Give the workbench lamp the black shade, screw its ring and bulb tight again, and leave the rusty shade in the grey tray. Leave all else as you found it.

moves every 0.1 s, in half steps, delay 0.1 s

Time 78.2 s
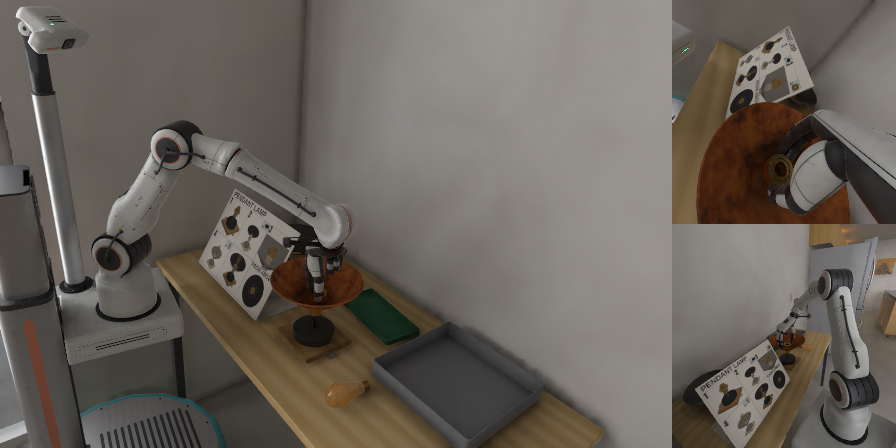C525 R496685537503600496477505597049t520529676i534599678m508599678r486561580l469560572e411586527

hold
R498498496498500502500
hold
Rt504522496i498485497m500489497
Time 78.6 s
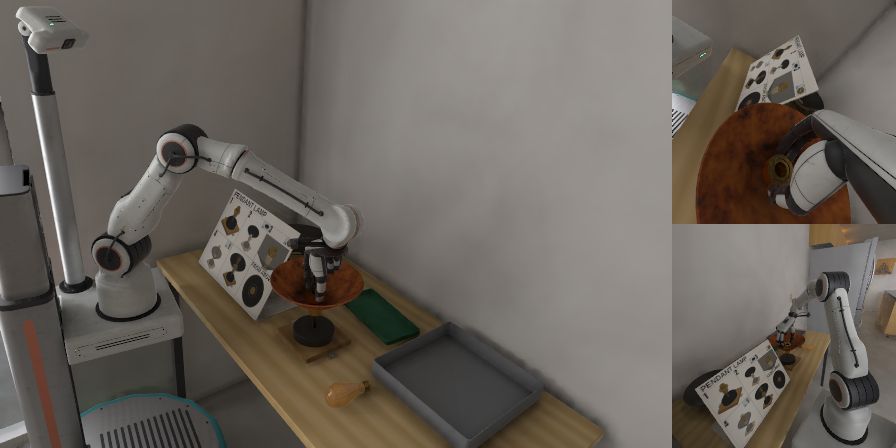C525 R496685537501600495474505597049t520529676i534599678m508599678r486561580l469560572e412587527

Rt502510499i499493499m500495499
Rt500499500i500500499m500501500
Ri500501500
Rt500499500i500501500m500501500
R496498498500514500500t500498500i500501500m500501500
R496498498500536500500t500496500i500503500m500503500
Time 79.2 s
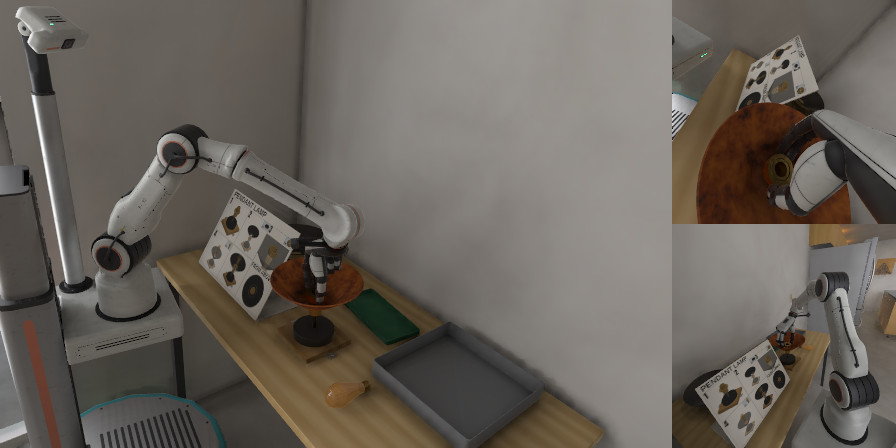C525 R496685537501600495478505597054t520526677i534601679m508602678r486561580l469560572e412587527

R498498498498564500500t501493500i500510500m500510500r500499502l501497504
R500498500498588498500t501496500i500508500m500510500r500497509l500498504
R498496500500596498500t501499500m501506500r500498506l500499506
R496494500500596496500m501500500l500499503
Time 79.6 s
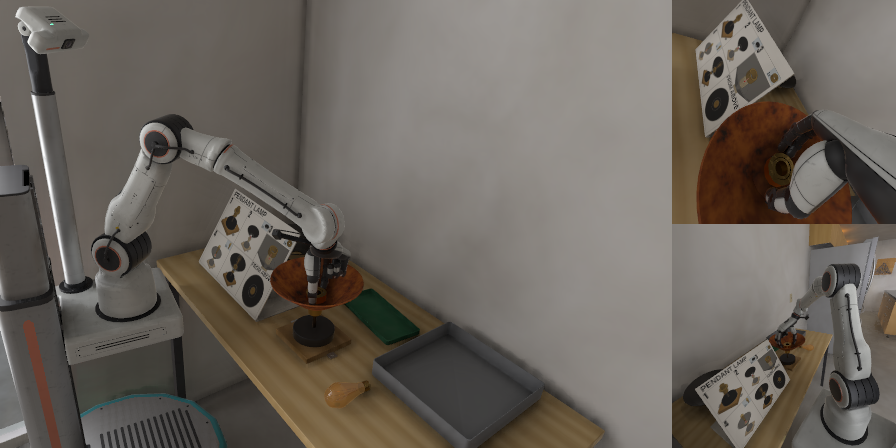C525 R496685537496600495536506593068t521521677i534610679m509612678r486558587l469558577e399580528

R498496500500588496500m500498500r500500503l502497505
R498496500500576496500t500501500l502498505
R498498498500568496500r500500503l501499504
R498498500498562496500r500500503l500500502
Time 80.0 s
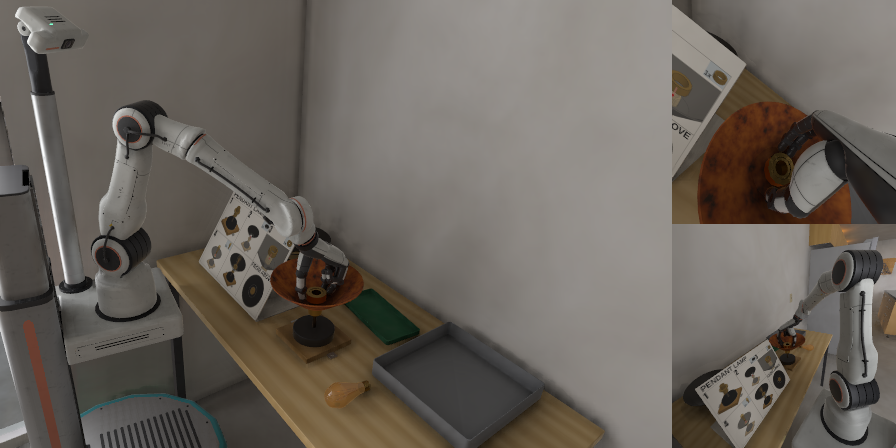C525 R496685537494600498582506557066t521522677i534610679m509610678r486558590l470555583e384575532

R498498500498552496500r500500503l500500502
R498496500498542496500
R498498500498540498500r500499502
R498498502498538498500
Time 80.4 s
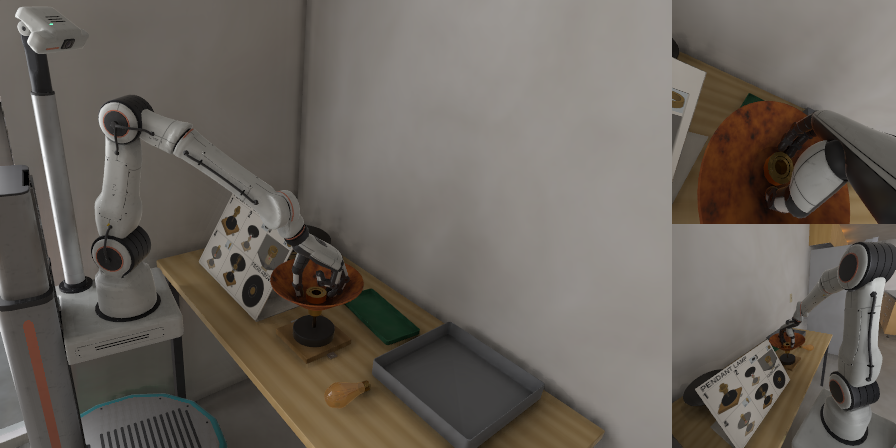C525 R496685537494600499597506525066t521522677i534610679m509610678r486558593l470555585e377574534

R498498500498538498500
R498498500498538498500
R500498500498536500500
R500498500498536500500
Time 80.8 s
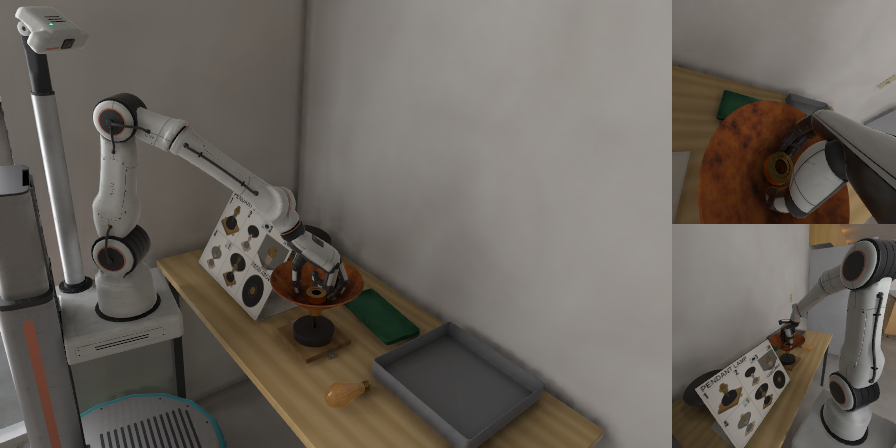C525 R496685537494600501600506496066t521522677i534610679m509610678r486557594l470555585e374573535

R498500500498536500500
R498500500500538498500
R498498500498540498500
R498498500498548500500
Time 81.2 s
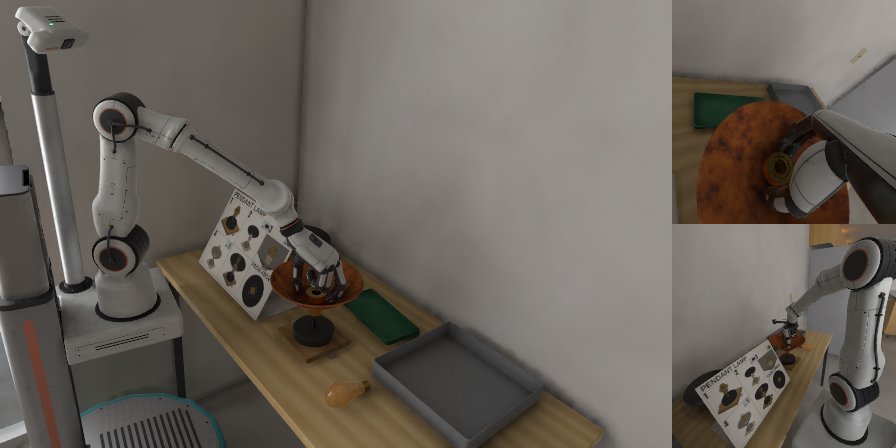C525 R496685537495600502595505468066t521522677i534610679m509610678r486557594l470555585e374573536

R500500500498552500500
R500500498498556500500
R500498498498568500500
R498500500498588502500
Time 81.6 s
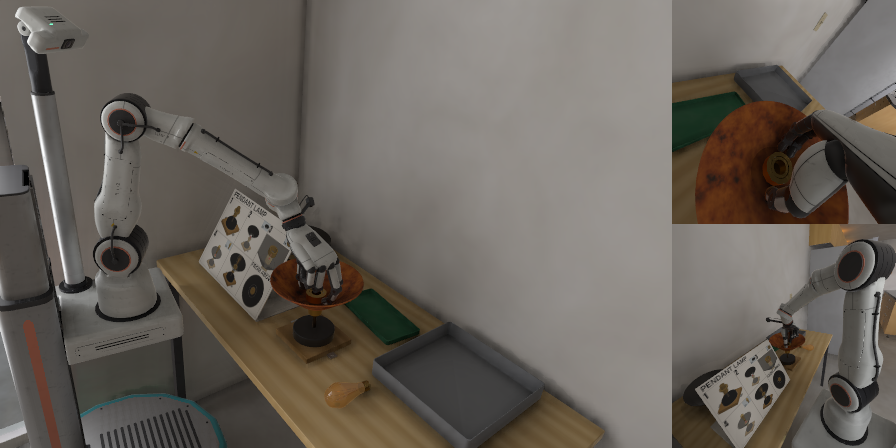C525 R496685537497600505571505430066t521522677i534610679m509610678r486557594l470555585e379574538

R498500500498598502500
R498500500498604502500
R498502500498604502500
R498502502498604502500
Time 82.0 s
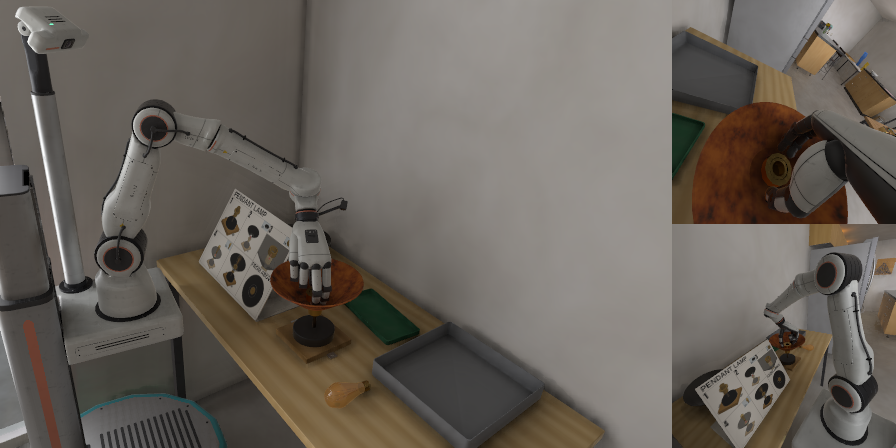C525 R496685537501600506503506400066t521522677i534610679m509610678r486557594l470555585e396579543

R498502502500604504500
R498502500500602504500
R498502500500602502500
R496502500502604502500
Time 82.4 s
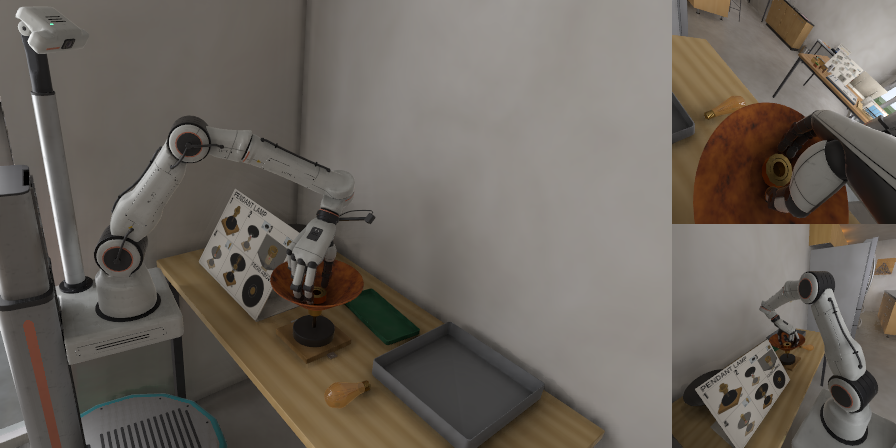C525 R496685537505600503432505427066t521522677i534610679m509610678r486557594l470555585e415589545

R496502500502604502500
R498502500502604502500
R498500500502590500500
R498498498502564500500
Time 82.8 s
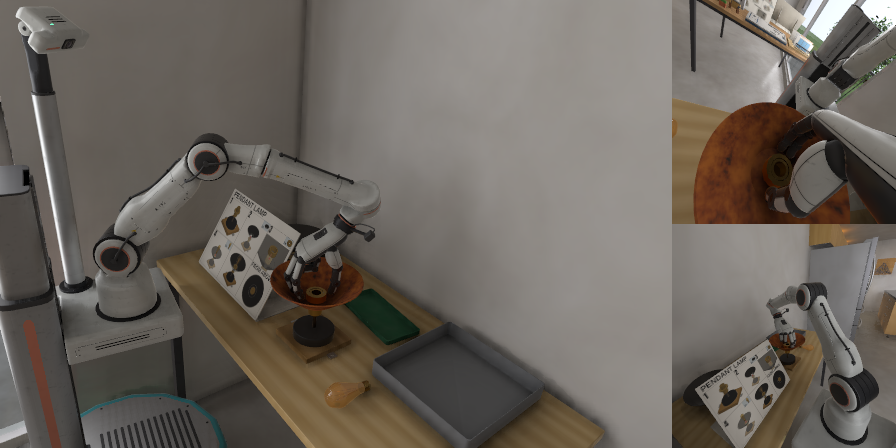C525 R496685537505600499400505493066t521522677i534610679m509610678r486557594l470555585e425596539

R496498500502536500500
R496498500504514500500
R498498500
R498498500502500500500
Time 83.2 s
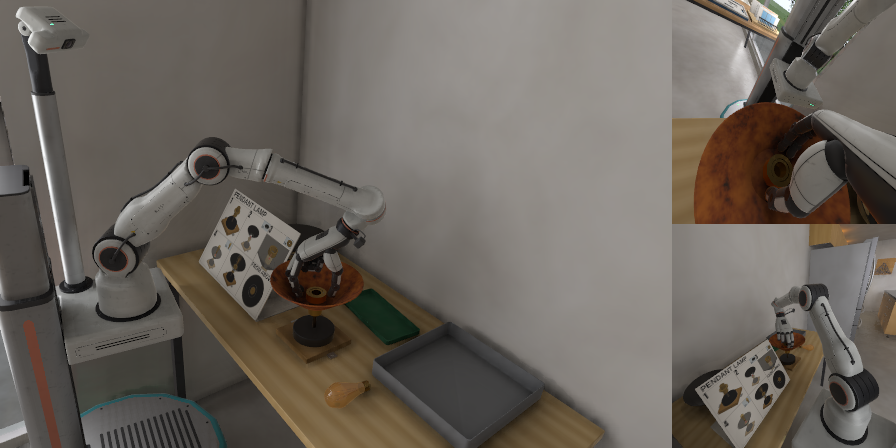C525 R496685537505600499401505510066t521522677i534610679m509610678r486557594l470555585e425597537

R498500500500500500500i500498500m500499500
Rt500505500i500494500m500495500
Ri500494500m500495500
Rt500505500i500493500m500495500
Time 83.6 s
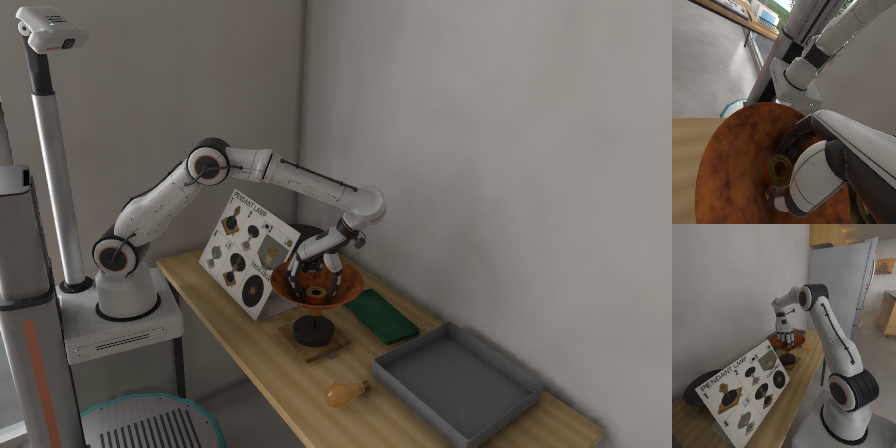C525 R496685537505600499401505510058t521526677i534605679m509606678r486557594l470555585e425597537

Rt500504500i500493500m500495500
Rt500499500i500493500m500495500
Ri500493500m500495500
Ri499498499m500495500
Rt501507499i499495498m500497499r500500499l500500499
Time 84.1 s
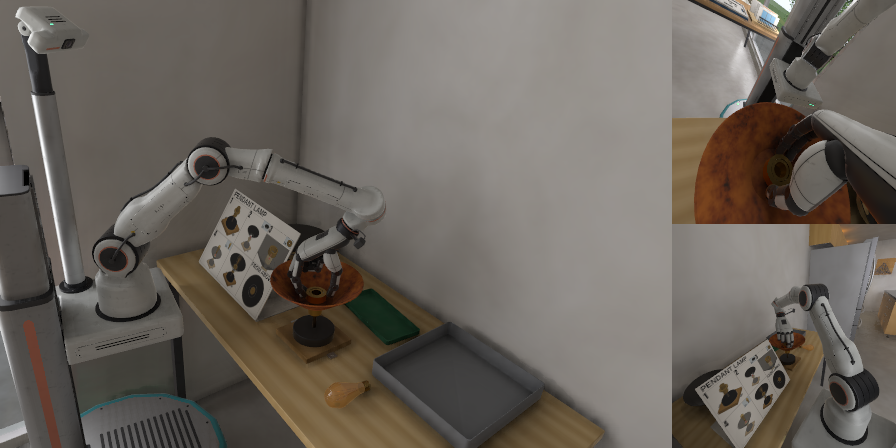C525 R495685537505600499401505510052t521526677i534599679m509600679r486557594l470555585e425597537

Rt501517497i498491497m500494497r500500496l501501497
Rt502526495i498486497m500490496l501501496
R498496500500486500500t502526495i498485497m500489496r500500496l501501496
R498496500500466500500m500488496r500500496l501501496
R498496500500440500500r500500496
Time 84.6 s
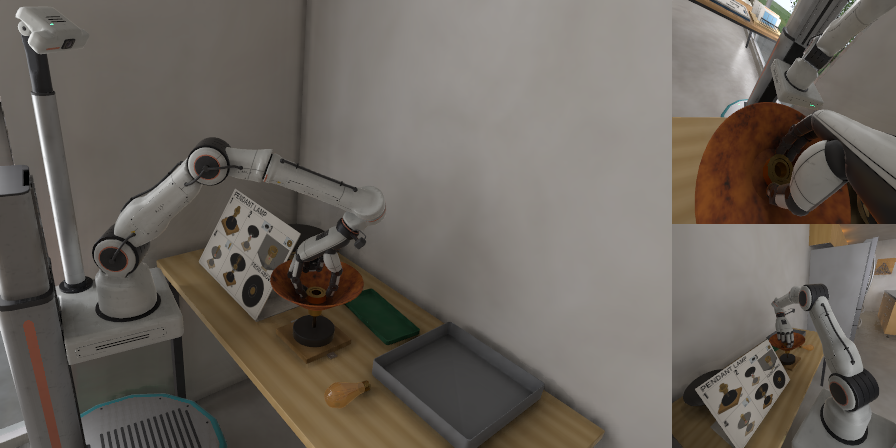C525 R496685537505600500400505502048t521529676i534598678m509599678r486557589l470556580e425597538

R498496498500414500500r500501496l500501497
R498496500500400498500r500501496l500501497
R498496500500396498500
R498496500498396500500r499501496l500501497
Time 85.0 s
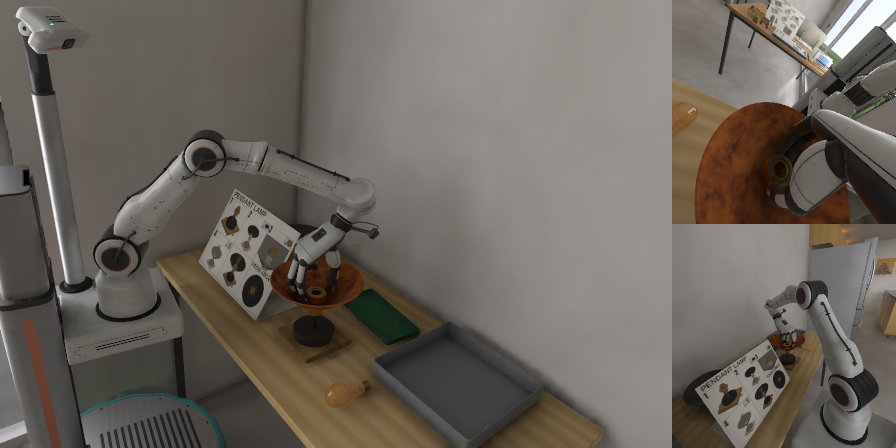C525 R496685537505600504419506441048t522529676i534598678m509599677r486558584l470558576e417590544

R498496500498396500500
R498496502498396500500
R496496502500396498500t500525495m500489497r500502498l500501498
R496496502500396498500
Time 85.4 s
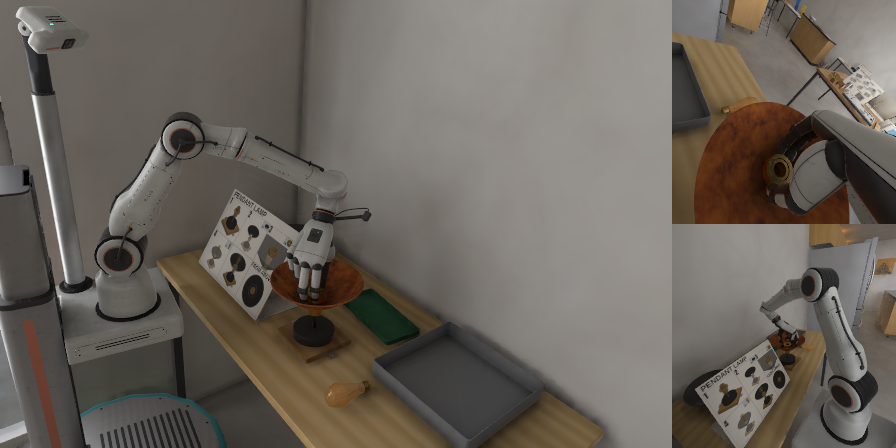C525 R496685537501600505475505403048t522529677i534598678m509599677r486559581l469559574e405583545

R496496502500398498500
R494498503500398500500
R494498503502398500500
R494498501502412498500
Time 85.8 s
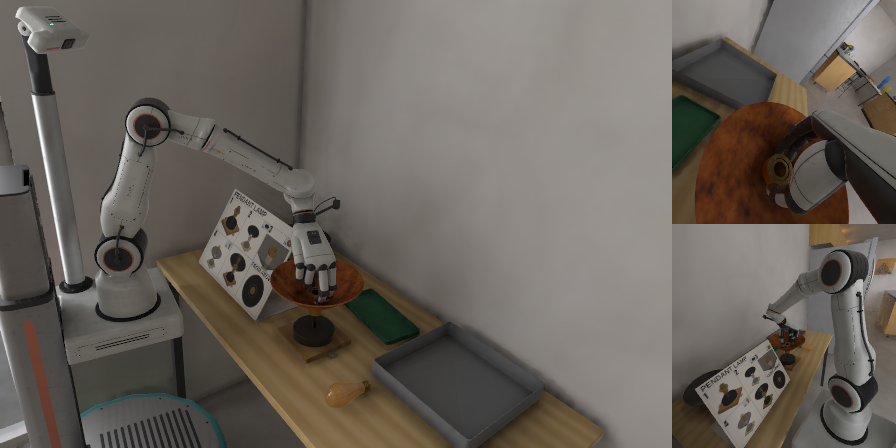C525 R496685537496600504551505414048t522529677i534599678m509599678r486560579l469560572e386575540

R492498501502430498500
R492498501504444500500
R492498501504448500500
R492500501502452500500
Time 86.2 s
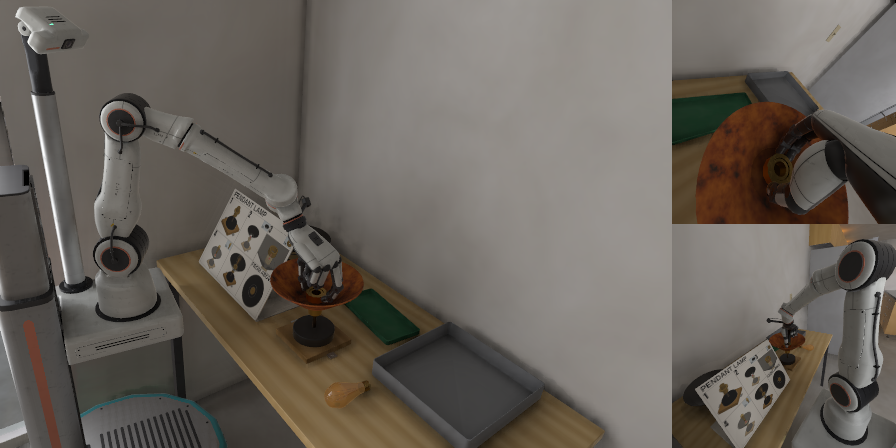C525 R497685537495600502592506460048t522530677i534599679m509600678r486560579l469560572e375573536

R492500501502460500500
R492500499502462502500
R492500499502464502500
R492500499502464502500
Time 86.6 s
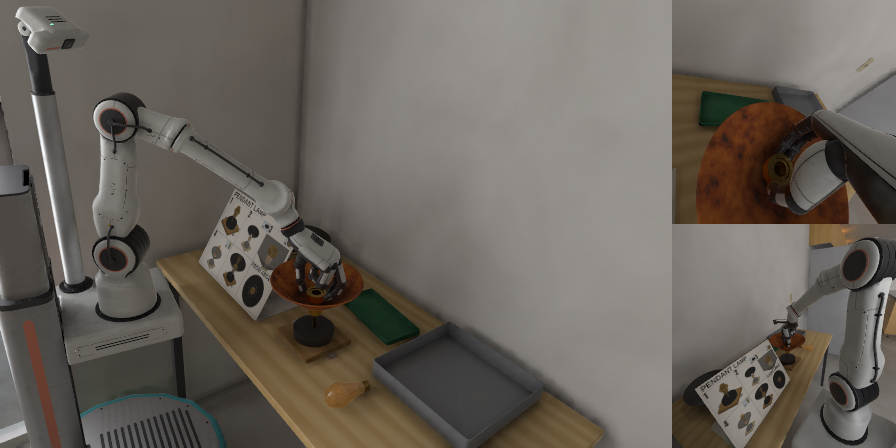C525 R497685537495600499599505491048t521530677i534600679m509600678r486560579l469560572e374573535

R492500499502462502500
R492500499502462502500t500522495i498483496r499501500
R492500499502462502500
R494498499502460502500
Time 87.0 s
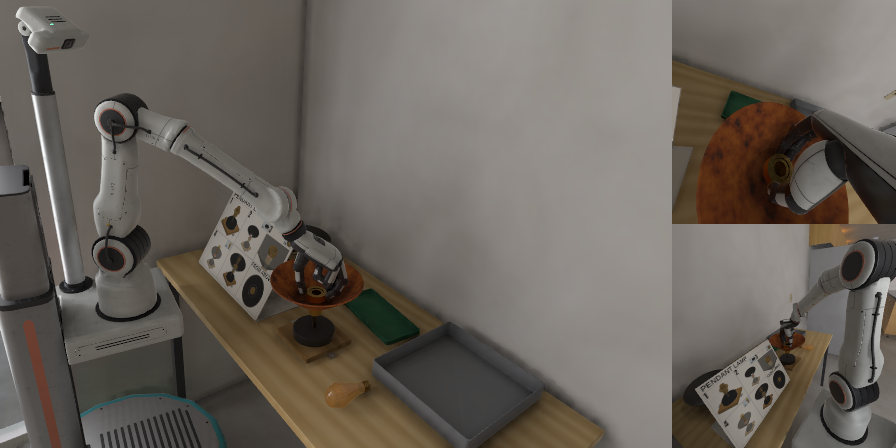C525 R496685537496600498598505519048t521530677i535600679m509601678r486561579l469560572e376573534

R494498499502460504500
R494498499502458504500
R494498499502452502500
R494498499502442502500
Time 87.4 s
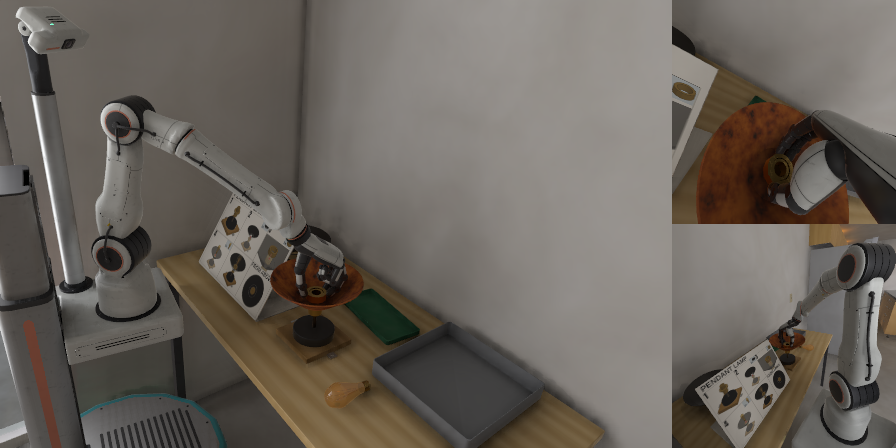C525 R496685537496600497587505549048t520530676i535599679m509601678r485561579l469560572e382574532

R494498499502436502500
R494498499500428504500t503522495
R494498499500414504500
R494498499500404504500
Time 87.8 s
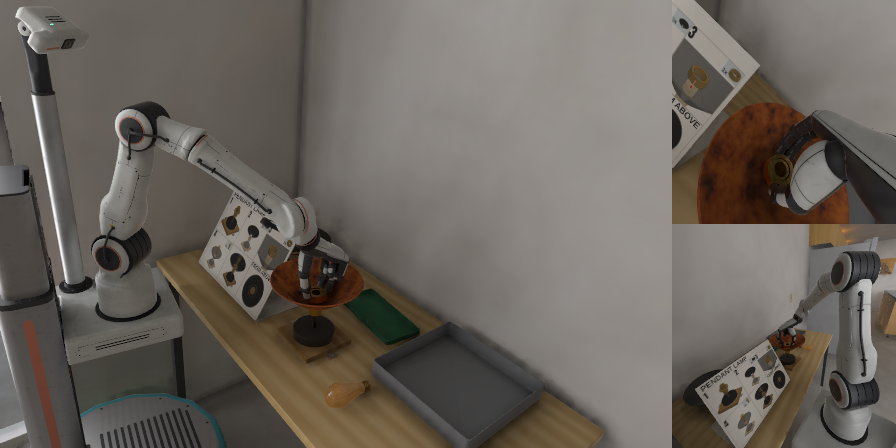C525 R496685537499600495550505586048t520530676i535599679m509601678r485561579l469560572e395578529

R494498497500402504500
R496498496500414504500
R496498498500436504500
R496498498498462504500
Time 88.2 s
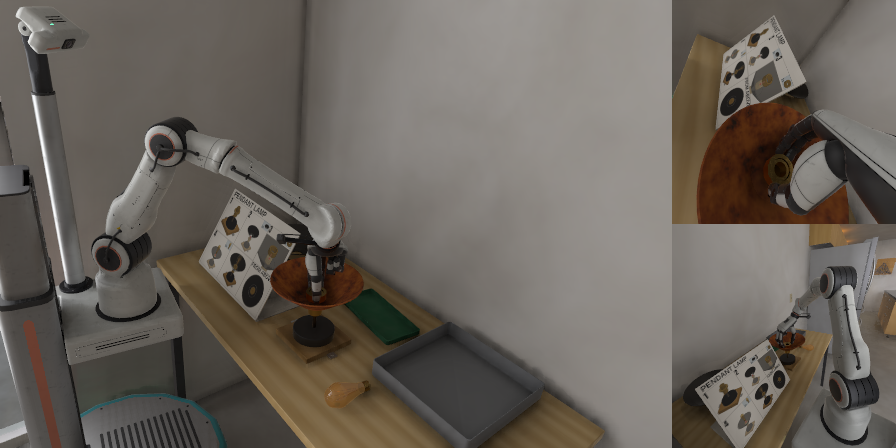C525 R496685537502600495491505599048t520530676i535599679m509600678r485561579l469560572e407584527

Rt504524495i497484496
hold
hold
Rt503517497i498489497m500491497
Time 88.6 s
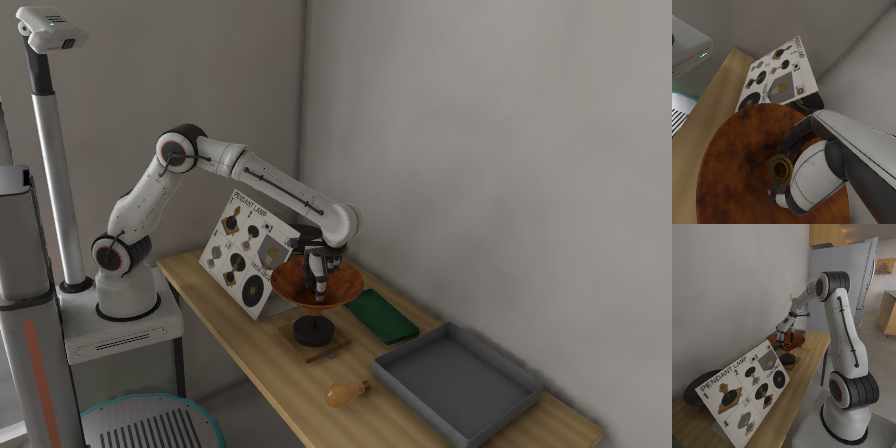C525 R496685537502600495474505597048t520529676i534598678m509600678r485561579l469560572e412587527

Rt501505499i500497499m500497499
R498498498498498500500t500499500i500501500m500501500
R498498498500502500500t500499500i500501500m500501500
R498498498500520500500t500498500i500501500m500502500
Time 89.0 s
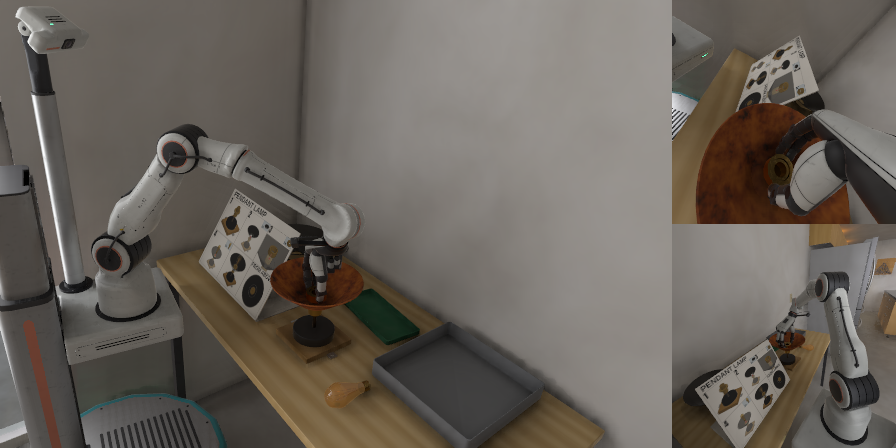C525 R496685537501600495474505596052t520528677i535600678m509601678r485561579l469560572e412587527

R498498498500542500500t500498500i500502500m500502500
R498498498500570500500t501494500i499508500m500506500r500499502l500499502
R498496498502588498500t501494500i499512499m500508499r500499505l501498505
R496496500502598496500t501497500i499508499r500498505l502496506
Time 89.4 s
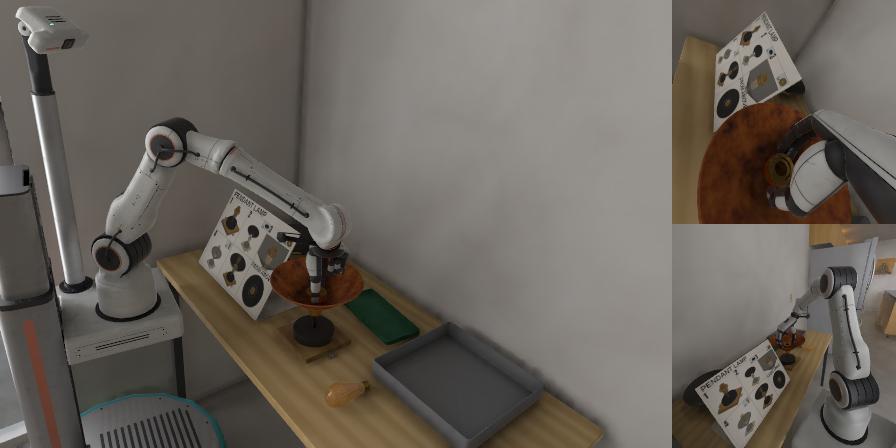C525 R496685537498600495513505599061t520524677i534606679m509606678r485560581l468559573e406583527

R496496500502598496500i500502500m500502500r500498509l501499505
R498496500500586496500l500500505
R498496500499576494500r500499507l500500504
R498496500499568494500r500500503
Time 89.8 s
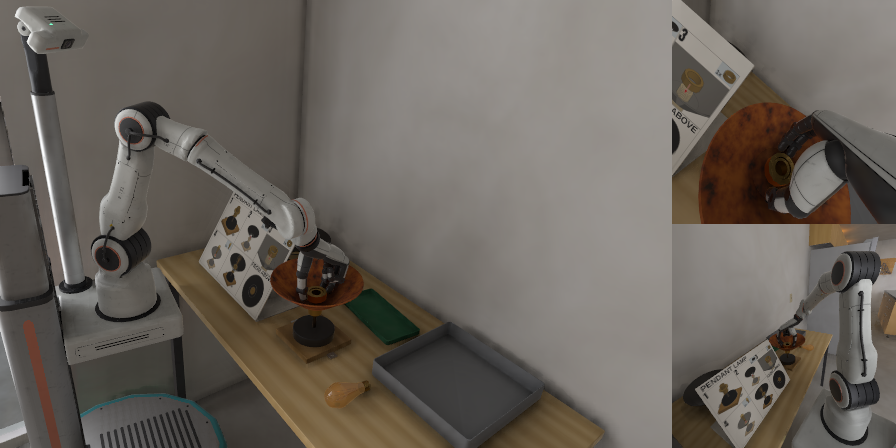C525 R496685537496600498577504563067t521522677i534611678m509610678r486557591l469557581e385575531

R496496500500556496500t500501500r500500502l501500502
R498498500498544496500r500500501l501500502
R498500500498540496500
R498500500498540498500l500499501
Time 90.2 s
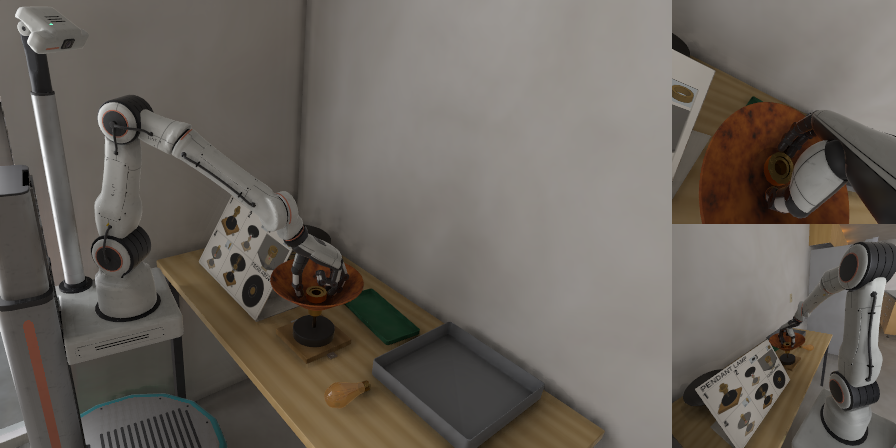C525 R496685537497600500595503531066t521523677i534611678m509610678r486557593l470556584e376574534

R498498502498538498500
R498498502498536498500
R498498500498534498500
R500498500498532498500
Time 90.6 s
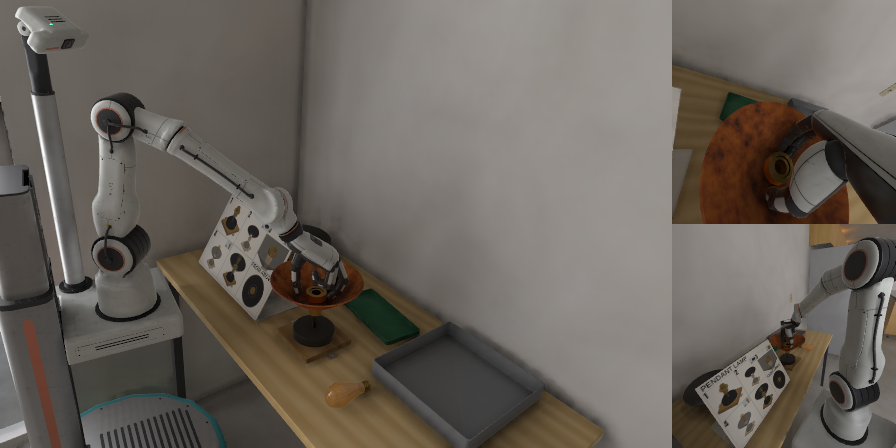C525 R495685537497600500600503506066t521523677i534611678m509610678r486557594l469556584e373573535

R500498500498532498500
R500498502498532500500
R498498502498534500500
R498498500498538498500
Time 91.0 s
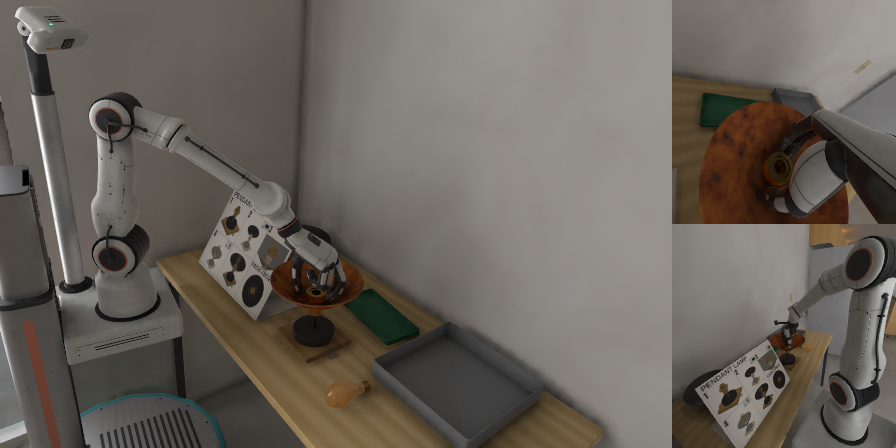C525 R496685537498600501597502478066t521523677i534611678m509610678r486557594l469555584e372573535

R500500500498540498500
R500500500498542500500
R500500500498544500500
R500498500498556498500
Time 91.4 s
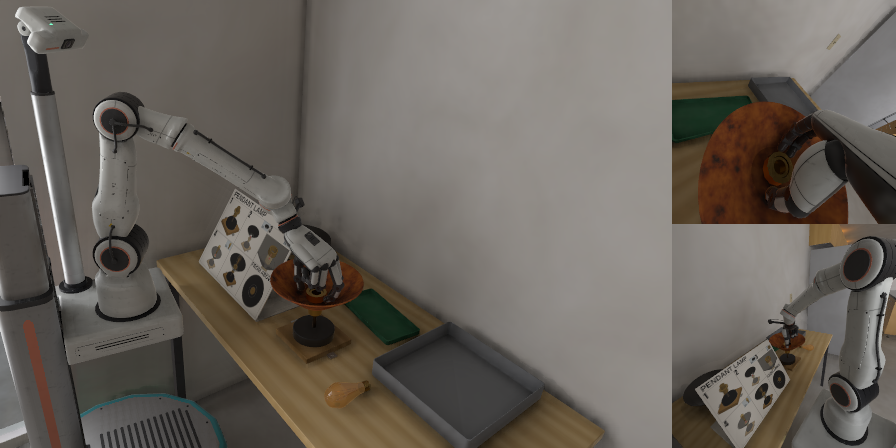C525 R496685537499600501588502452066t521523677i534611678m509610678r486557594l469555584e373573536

R500498500498574498500
R500500500496574500500
R500500500496562502500
R498500500498540502500
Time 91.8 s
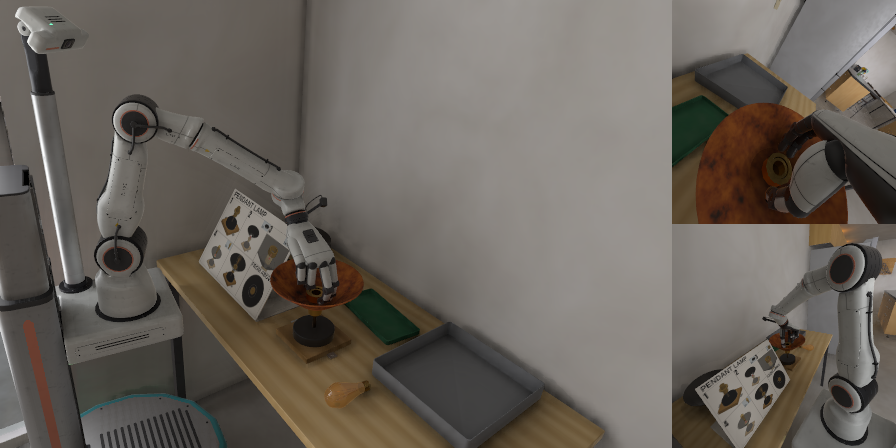C525 R496684537501600501553500415066t521523677i534611678m509610678r486557594l469555584e382574539

hold
R498500500
hold
hold
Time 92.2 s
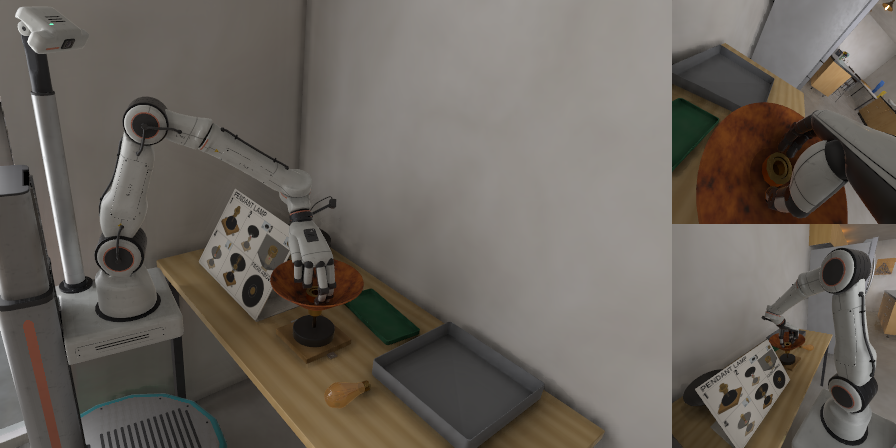C525 R496685537500600500543500410066t521523677i534611678m509610678r486557594l469555584e387576541

Rt500505500i500494500m500495500
hold
Rt500505500i500494500m500495500
Rt500504500i500494500m500495500
Rt500504500i500494500m500495500
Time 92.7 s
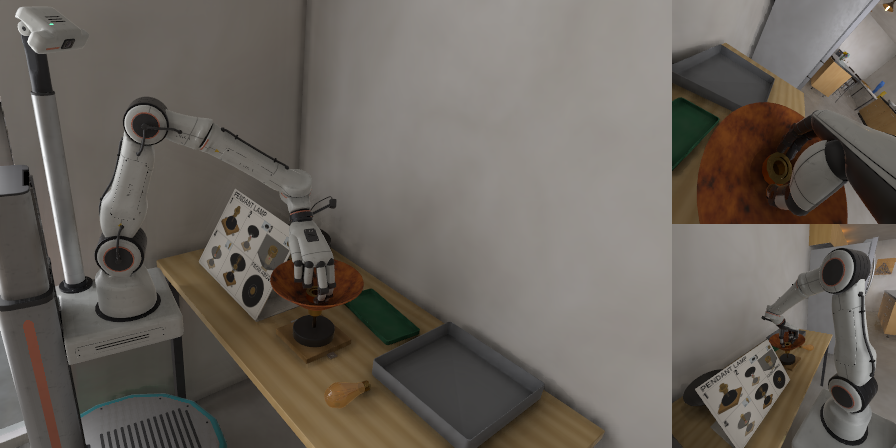C525 R496685537500600500543500410055t521528677i534604678m509604678r486557594l469555584e387576541

Rt500504500i500499500m500495500
Rt501504499i499496499m500498499l501500500
R498500500t501514497i499492498m500494497r500500497l501501497
Rt502523495i498487497m500490496r500500496l501501496
Rt502524495i498487497m500489497r500500496
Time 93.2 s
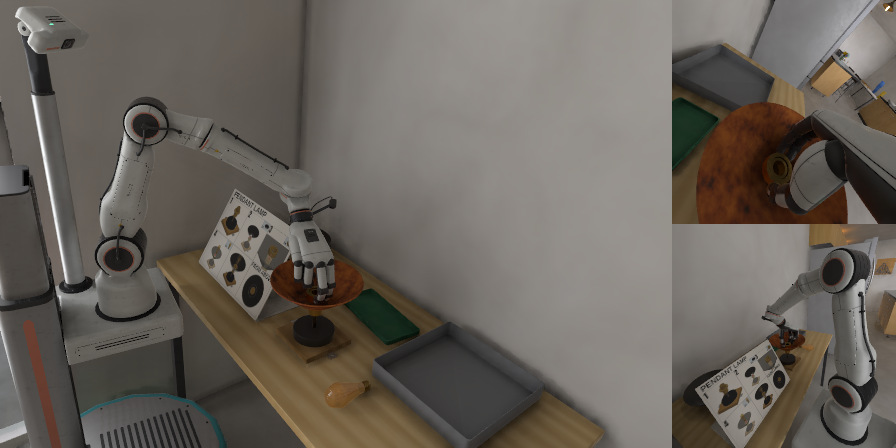C525 R496685537500600500543500410050t521530676i534602678m509601677r486557591l470556582e387576541

R498498500500492500500t502525495i498486497m500488497r500500496l501501497
R498498500500472500500t502524495r500500496l501501497
R498498498500448500500r500501496l501501497
R498498500500428500500r500501496l500501497
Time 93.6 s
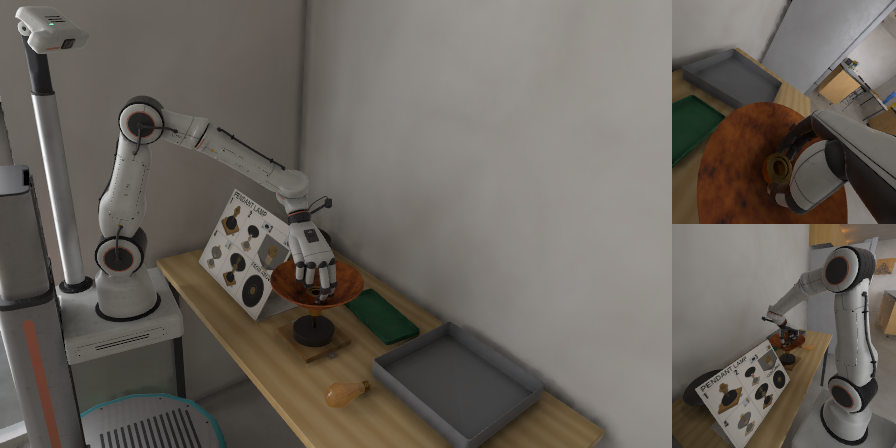C525 R496685537499600500561500420049t521531676i534602678m509601678r486557586l470558578e382575539

R498498500502424498500
R496500500502436498500r500501496l500501497
R496500500502446498500
R496500502502452500500r500501497l500501497
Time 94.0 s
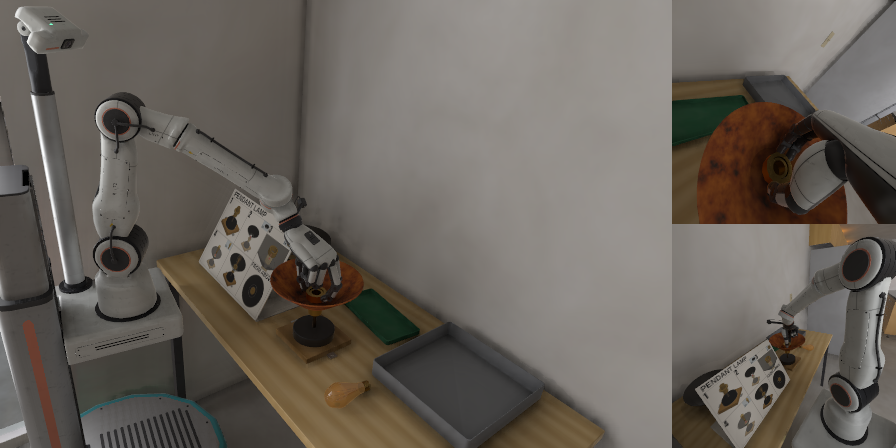C525 R496685537499600499592500460049t521531676i534602678m509601678r486559582l469559574e372573536

R496500502502458500500r499502498
R496500500502466500500
R496500500502470500500
R496500500502470500500
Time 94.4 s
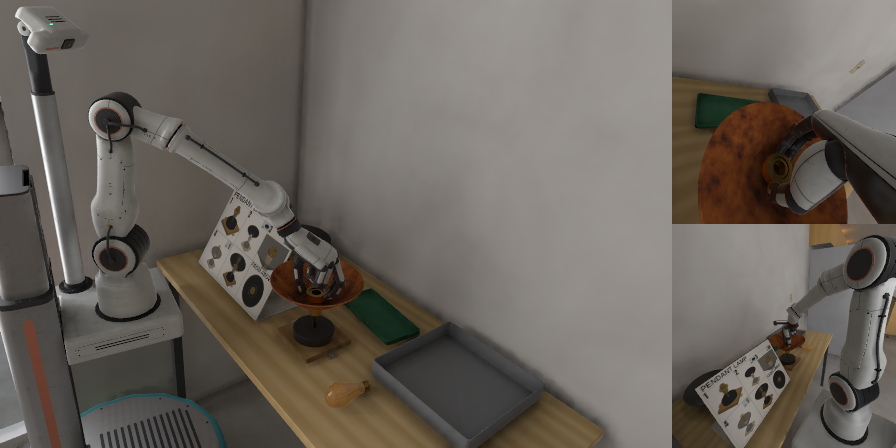C525 R496684537500600499599500487049t520531676i534602678m509601678r485560580l469560572e371573535

R496500502502470500500
R496500502502470500500
R496500500502470500500
R496500502502468502500
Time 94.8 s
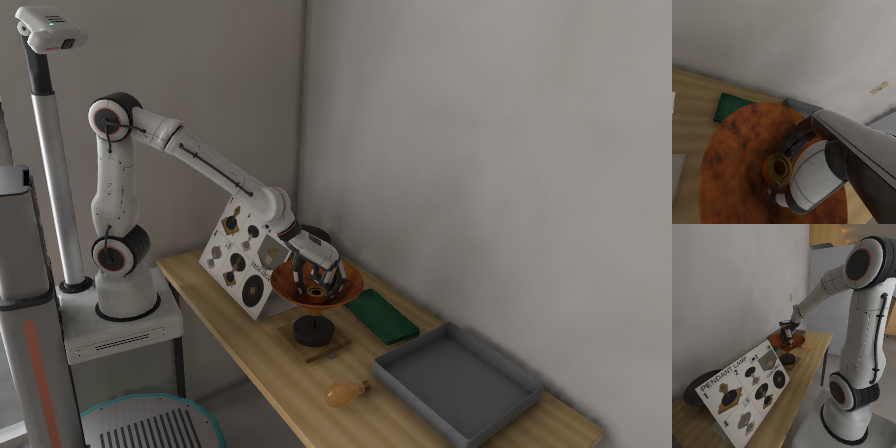C525 R496684537500600499599500510049t520531676i534602678m509601678r485560580l469560572e372573535

R496498502502474502500
R496494502502486500500
R496492502
hold
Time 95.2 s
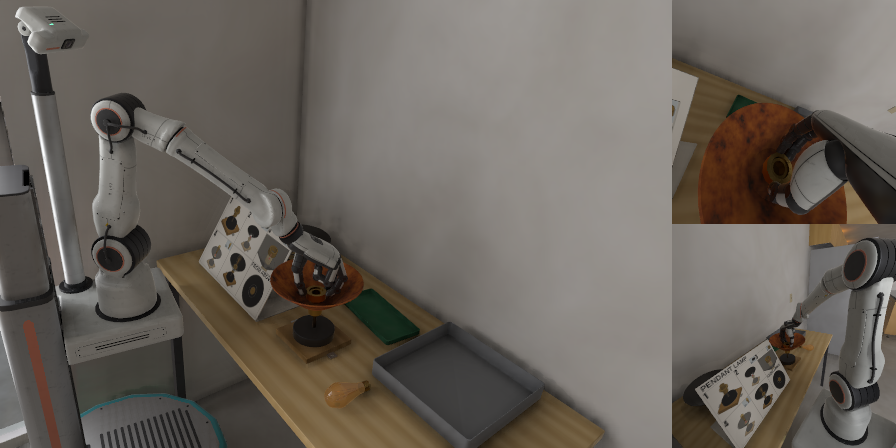C525 R496684537500600499597500522049t520531676i534602678m509601678r485560580l469560572e373573534

hold
R496486500
R496474502
R498468502
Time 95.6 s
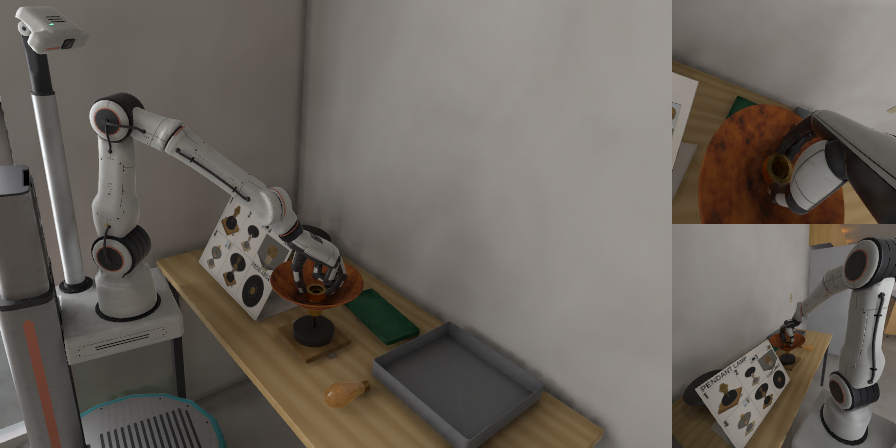C525 R496681537500600499598500522049t520531676i534602678m509601678r485560580l469560572e372573534

R501464506502502502500
R513446513500510500500
R527432523500518500500
R536432532500524500500
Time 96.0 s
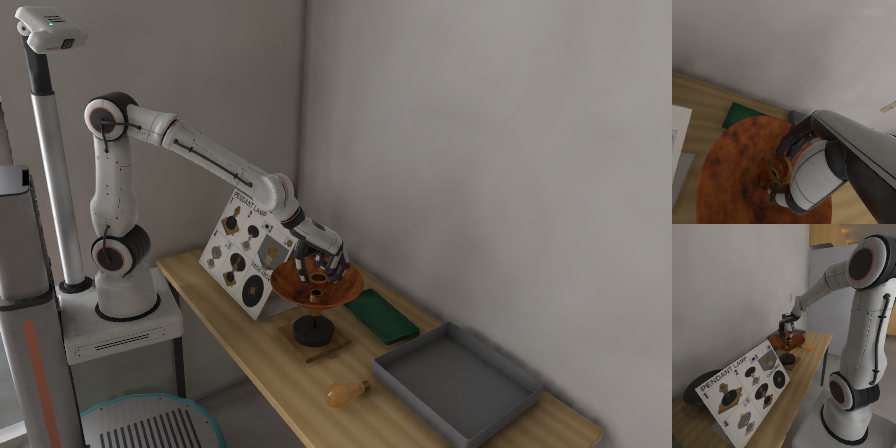C525 R499670540500600500599500515049t521531676i534602678m509601678r485560580l469560572e369573535

R542438537500530500500
R551446545498534500500
R560452552498534500500
R567464559500536500500
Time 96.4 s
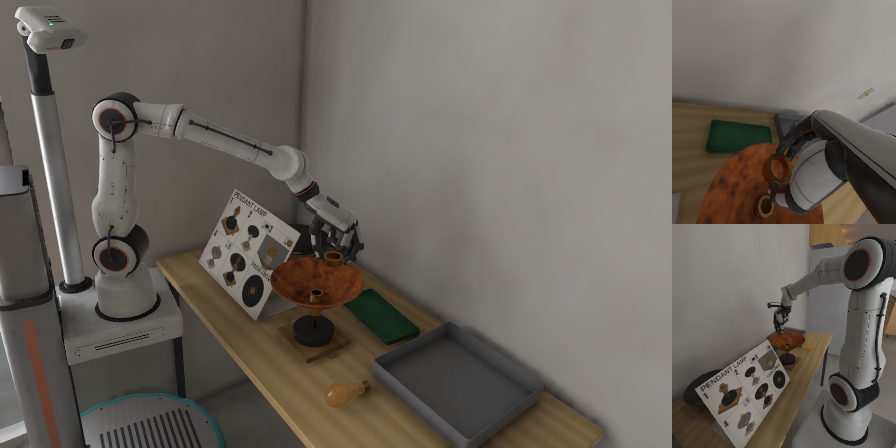C525 R510658549500600500600500490049t521531676i534602678m509601678r485560580l469560572e376573536

R569480561500536498500
R571500562500536498500
R571518562500536498500
R567540561498536498500
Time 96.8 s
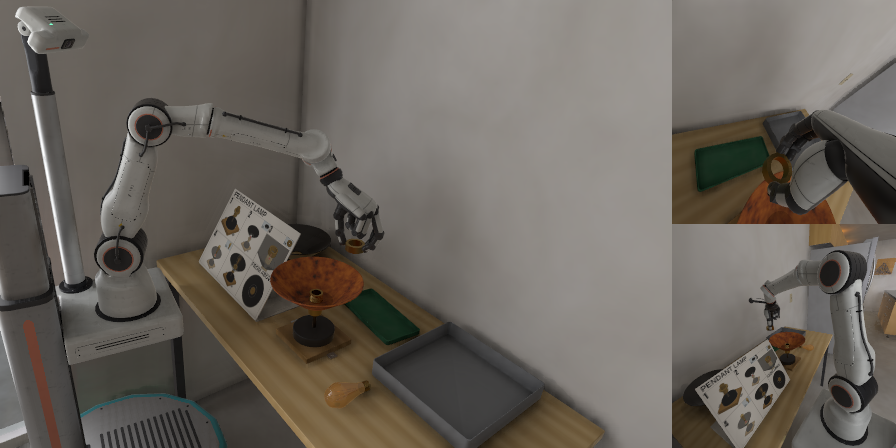C525 R525657563499600501593501463049t521531676i534602678m509601678r485560580l469560572e394578543

R563556557498536498500
R554572548500534498500
R547584541500534498500
R538594534500534498500
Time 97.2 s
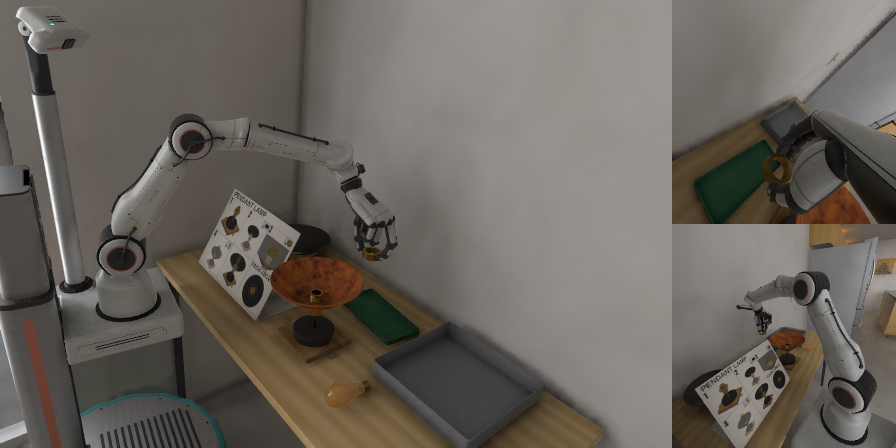C525 R538673574499600500579500439049t521531676i534602678m509601678r485560580l469560572e414590554

R531596527500530498500
R522598520500528498500
R518600516500528498500
R512600513500522500500
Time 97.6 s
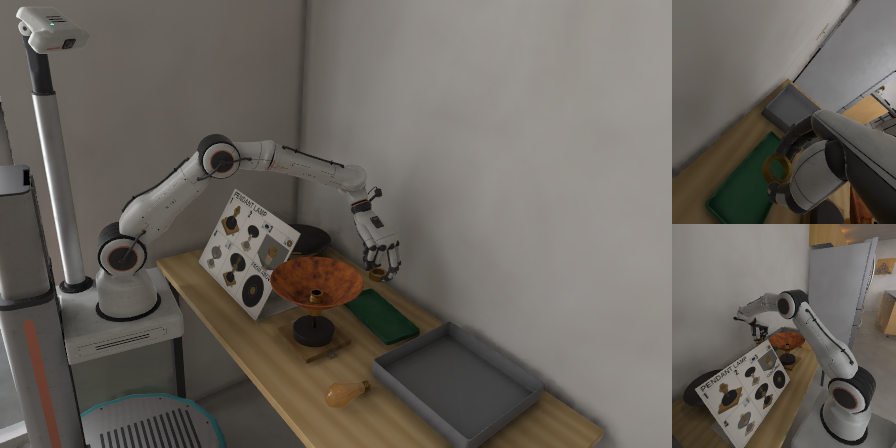C525 R544695579500600500562500422049t521531676i534601678m509601678r485560580l469560572e427605562

R507598507500516500500
R502580502500510498500
R500560500
R498540500
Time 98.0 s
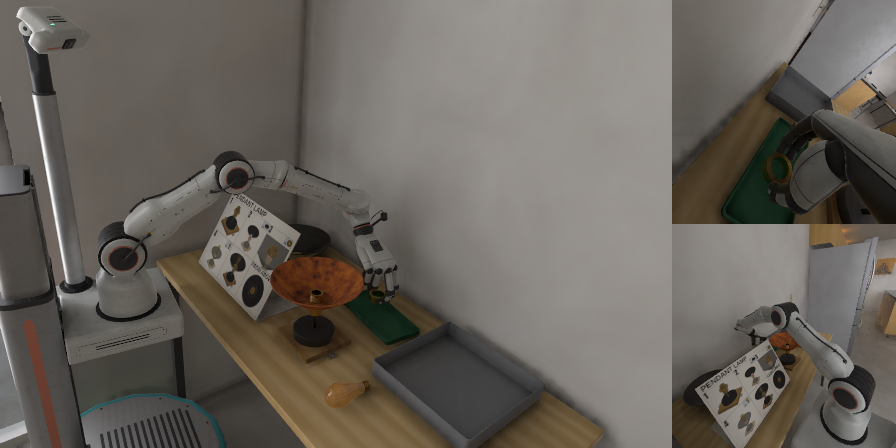C525 R545713580500600500556500417049t521531676i534602678m509601678r485560580l469560572e433614566

R498530500
R500522500
R500520498
R498514498
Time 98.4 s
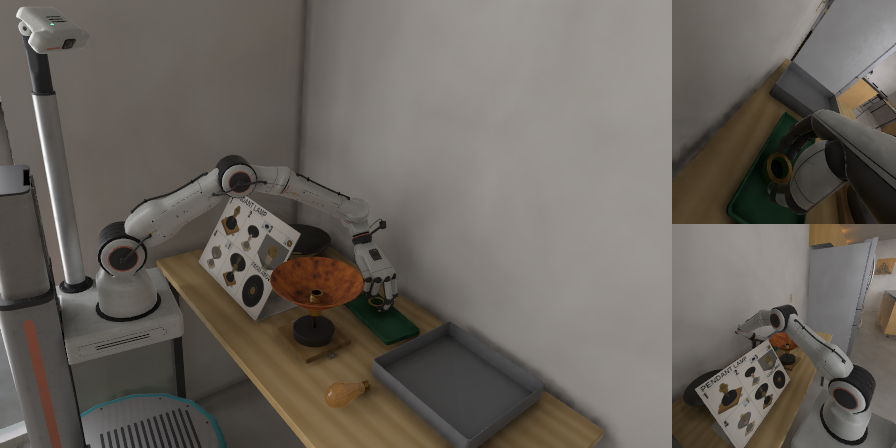C525 R546720580500600500556500417049t521531676i534602678m509601678r485560580l469560572e435617567

hold
Rt504524494m499488496r500501499
hold
Rt503522496i499488498m500489497
Rt501510499i499494499m500495499
Rt499500500i500501500m501500500r500499500
Rt500499500m500501500
Rt500499500i500502500m500502500
